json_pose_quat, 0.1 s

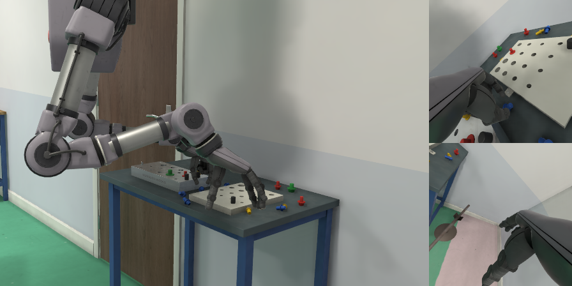R 335 -329 158, 1 -19 -98, 100 8 -1, 96, tips 15 -12 123, 26 105 124, 5 106 125, -16 106 122, -40 102 103. L 379 316 40, 4 -1 -100, -99 -16 -4, 13, tips 15 -27 124, 22 -66 126, 5 -44 74, -11 -40 66, -27 -37 59. Base. Camera 64 -1371 500, 20 96 -18, 98 -20 3
{"right": {"position": [0.335, -0.329, 0.158], "rotation": [0.067, 0.673, 0.733, -0.067], "gripper": 0.096, "thumb": [0.015, -0.012, 0.123], "index": [0.026, 0.105, 0.124], "middle": [0.005, 0.106, 0.125], "ring": [-0.016, 0.106, 0.122], "little": [-0.040, 0.102, 0.103]}, "left": {"position": [0.379, 0.316, 0.040], "rotation": [0.012, -0.762, 0.647, -0.019], "gripper": 0.013, "thumb": [0.015, -0.027, 0.124], "index": [0.022, -0.066, 0.126], "middle": [0.005, -0.044, 0.074], "ring": [-0.011, -0.040, 0.066], "little": [-0.027, -0.037, 0.059]}, "base": [0.000, 0.000, 0.000]}

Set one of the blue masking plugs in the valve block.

{"left": {"position": [0.379, 0.316, 0.037], "index": [0.022, -0.066, 0.125], "little": [-0.027, -0.038, 0.059]}}
